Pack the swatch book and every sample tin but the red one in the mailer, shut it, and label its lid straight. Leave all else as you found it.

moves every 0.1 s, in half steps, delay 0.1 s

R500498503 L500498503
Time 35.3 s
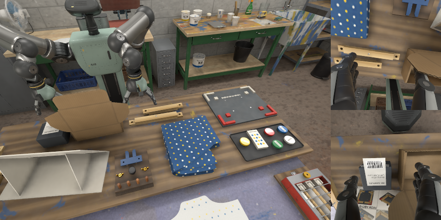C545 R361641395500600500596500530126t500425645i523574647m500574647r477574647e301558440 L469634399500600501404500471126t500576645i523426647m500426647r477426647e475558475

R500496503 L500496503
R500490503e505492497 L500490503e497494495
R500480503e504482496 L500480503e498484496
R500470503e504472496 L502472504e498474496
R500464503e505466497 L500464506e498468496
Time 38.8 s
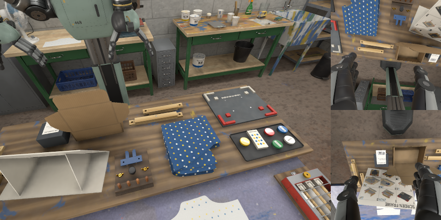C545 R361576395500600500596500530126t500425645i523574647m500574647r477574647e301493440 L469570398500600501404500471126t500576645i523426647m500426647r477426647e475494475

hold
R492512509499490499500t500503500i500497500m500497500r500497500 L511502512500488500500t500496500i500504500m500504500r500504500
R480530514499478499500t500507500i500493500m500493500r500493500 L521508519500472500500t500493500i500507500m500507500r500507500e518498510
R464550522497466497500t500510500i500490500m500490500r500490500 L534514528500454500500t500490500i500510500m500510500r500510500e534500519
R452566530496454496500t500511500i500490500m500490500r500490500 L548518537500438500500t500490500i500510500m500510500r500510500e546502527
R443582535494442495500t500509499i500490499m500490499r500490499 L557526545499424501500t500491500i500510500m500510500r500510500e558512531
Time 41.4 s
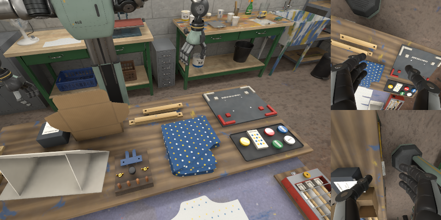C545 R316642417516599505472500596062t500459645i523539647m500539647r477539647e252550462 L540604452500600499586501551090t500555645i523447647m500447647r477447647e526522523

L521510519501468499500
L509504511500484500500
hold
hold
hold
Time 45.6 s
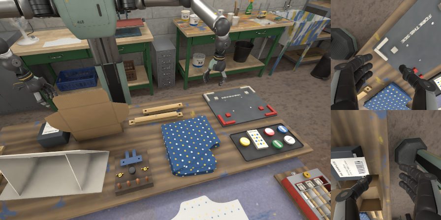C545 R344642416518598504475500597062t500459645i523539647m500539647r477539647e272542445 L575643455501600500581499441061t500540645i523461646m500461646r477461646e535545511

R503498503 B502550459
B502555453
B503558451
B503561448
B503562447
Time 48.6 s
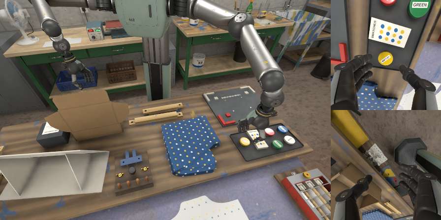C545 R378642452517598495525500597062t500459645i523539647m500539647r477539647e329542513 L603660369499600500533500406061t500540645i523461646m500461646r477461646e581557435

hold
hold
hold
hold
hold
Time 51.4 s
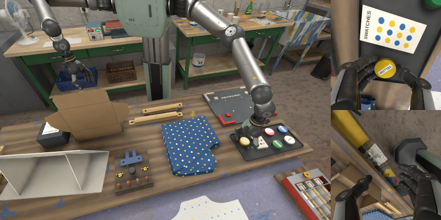C545 R378642452517598495525500597062t500459645i523539647m500539647r477539647e329542513 L602674369500600500533500406043t500529645i523474646m500469646r477474646e574568432

Lm500512498
Li500503500m500513498
Lm500514498
hold
hold
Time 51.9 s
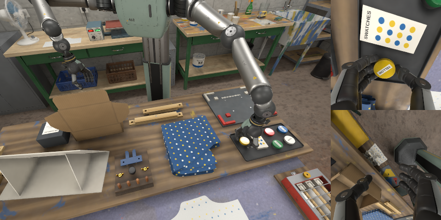C545 R378642452517598495525500597062t500459645i523539647m500539647r477539647e329542513 L602674369500600500533500406042t500528644i523476646m500469647r477477645e574568432

L500496503
L500482503
L499462504
L491440508500496500500
L482424511500492500500
L468414515500488500500
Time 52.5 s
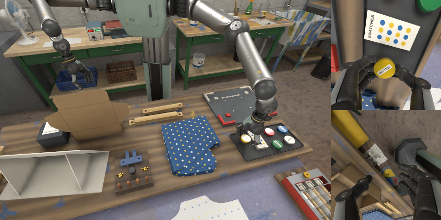C545 R378642452517598495525500597062t500459645i523539647m500539647r477539647e328542513 L601667369500600500535500406042t500528644i523476646m500469647r477477645e579561434

L455410521500484500500
L434422527501480501500
L415440532501474501500
L397466537501472501500
L388486542501470501500
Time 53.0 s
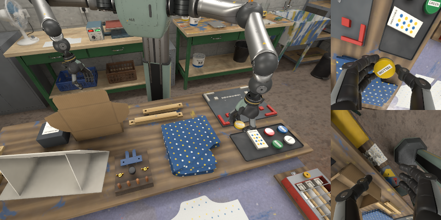C545 R378642452517598495525500597062t500459645i523539647m500539647r477539647e329542513 L589648373500600499548500412042t500528644i523477646m500469647r477477645e591549444

L384498544501470501500e497496497
L382500542501470501500
L378498544501468501500
L385498545501468501500
L384498544500470503500
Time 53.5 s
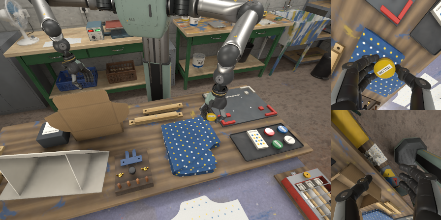C545 R378642452517598495525500597062t500459645i523539647m500539647r477539647e329542513 L554645385500600500573500432042t500528644i523477646m500469647r477477645e591549443

L381500544501470501500e455496460
L382498542501468501500e445484454
L383496541500468500500e439484451
L385500542500470500500e433484452
L384500544501470501500e425488452
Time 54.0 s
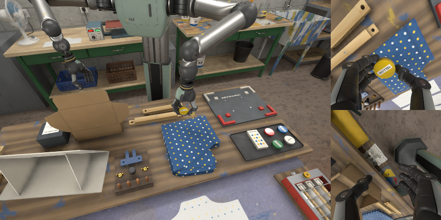C545 R378642452517598495525500597062t500459645i523539647m500539647r477539647e329542513 L525645394500600500588500453042t500528644i523477646m500469647r477477645e579547433

L384498544501468501500e415496454
L382496545500468503500e401488458
L384498544500468503500e401488463
L385498542500468500500e393502467
L383498541500468500500e391502473
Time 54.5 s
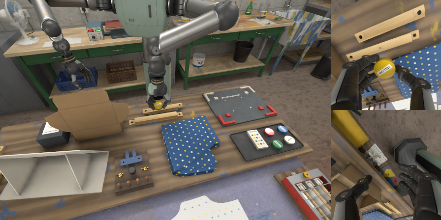C545 R378642452517598495525500597062t500459645i523539647m500539647r477539647e328542513 L492645405500600500598500481042t500528644i523477646m500469647r477477645e555544420

L385498537500470503500e383490484
L390500531501472501500e386494493
L392496519501472501500e387488501
L400496507499474501500e394490508
L412496500499476501500e410502511
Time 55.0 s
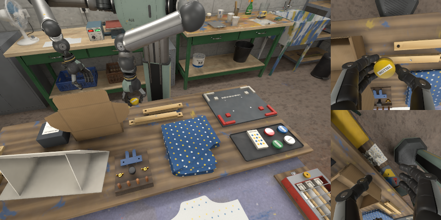C545 R377642452517598495525500597062t500459645i523539647m500539647r477539647e328542514 L460645414500600500600500510042t500528644i523477646m500469647r477477645e523542416

L438500498500482503500
L461498495500490503500
L483498498499496501500
hold
Lt500490498i500503499m500514497
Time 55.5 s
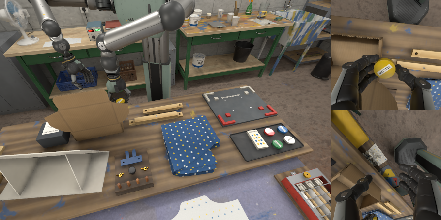C545 R377642452517598495525500597062t500459645i523539647m500539647r477539647e329542513 L440645413500600500596500526042t500528644i523477646m500469647r477477645e508543418

hold
hold
hold
L506498500
L507498501
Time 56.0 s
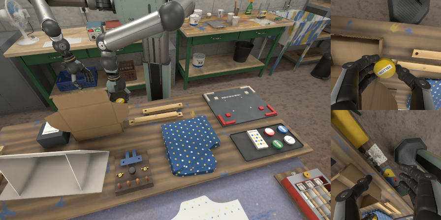C545 R377642452517598495525500597062t500459645i523539647m500539647r477539647e329542513 L440645413500600499596500526042t500528645i523477645m500469647r477477645e508543418

hold
hold
hold
B502496499
B508486498
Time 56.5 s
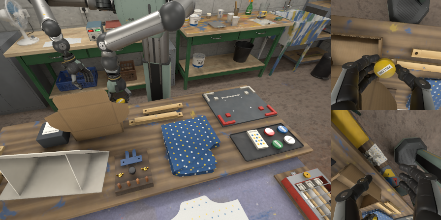C545 R378642452517598495525500597062t500459645i523539647m500539647r477539647e329542513 L441645413500600499596500526042t500528645i523477645m500469647r477477645e508543418

B517472497
L493502499 B523462496
B524459495
B521463495
B515474497
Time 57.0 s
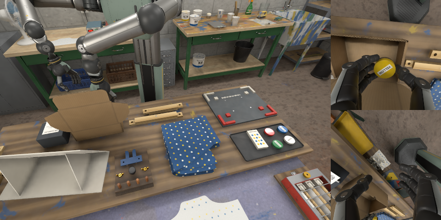C545 R356642448517598495527500596062t500459645i523539647m500539647r477539647e311542510 L418646408500600500597500525042t500528645i523477645m500469647r477477645e489543413

B507489499
hold
hold
hold
hold
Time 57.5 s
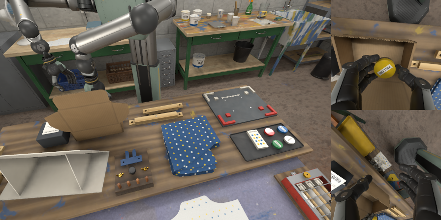C545 R353641447516599495527501596062t500459645i523539647m500539647r477539647e304542509 L416645407499600499597501525042t500528645i523477645m500469647r477477645e483543410

hold
hold
hold
hold
hold
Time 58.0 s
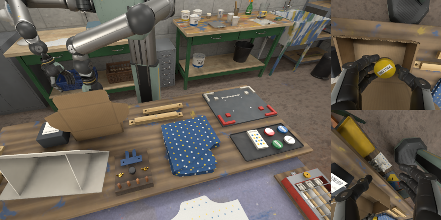C545 R351642447517598495527500596062t500459645i523539647m500539647r477539647e303542509 L413645407500600499597500525042t500528645i523477645m500469647r477477645e481543410

L492504488
R499500501 L476512470499500499500
L465520455496500499500
L461524447494500500500
L463528443494500500500
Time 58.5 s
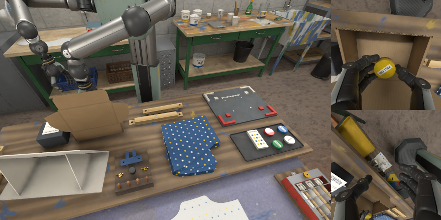C545 R351642447517598495527500596062t500459645i523539647m500539647r477539647e303542509 L408649399500600498597500525042t500528645i523477645m500469647r477477645e476545412

L464536447496500499500
L477556466
L488574484497500500500
L497576495
L503568500
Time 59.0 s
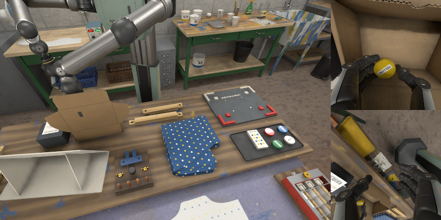C545 R351642447517598495527500596062t500459645i523539647m500539647r477539647e303542509 L401664389502600496597499525042t500528645i523477645m500469647r477477645e461556418

L504550501e483530517
L503532503e485520514
L503514503
L503504503499500501500
hold
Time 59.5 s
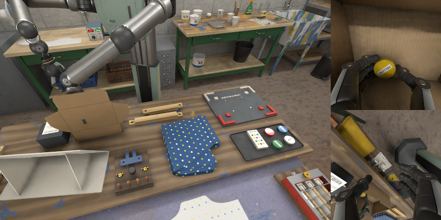C545 R351642447517598495527500596062t500459645i523539647m500539647r477539647e303542509 L401675389502600495597500525042t500528645i523477645m500469647r477477645e458565421

hold
Lt500492498i500502499m500511497r500501500
Lt500497500i500501500m500504500
Lt500501500i500499500m500499500r500499500
hold
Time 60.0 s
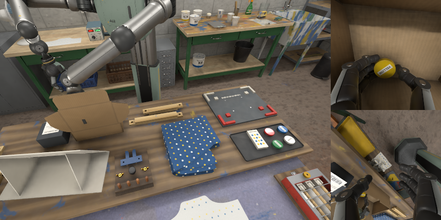C545 R351642447517598495527500596062t500459645i523539647m500539647r477539647e303542509 L401675388501600495597500525043t500529645i523477645m500468647r477477646e458564421

Lt500501500i500499500m500499500r500498500
Li500498500m500499500
Lt500503500i500496500m500497500r500497500
Lt500507500i500491501m500493500r500491501
Lt500510500i500488501m500491500r500487501
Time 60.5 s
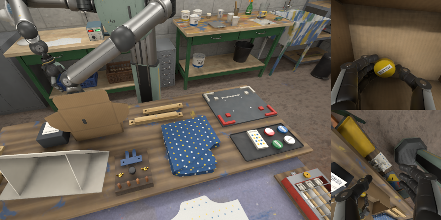C545 R351642447517598495527500596062t500459645i523539647m500539647r477539647e303542509 L401675388501600495597500525048t500531645i523474645m500465647r477475646e458564421

Li500489501m500494500r500488501
Lm500498499
Lm500501500
Li500498500m500502500
L503498503
L503496503i500498500
L503480503
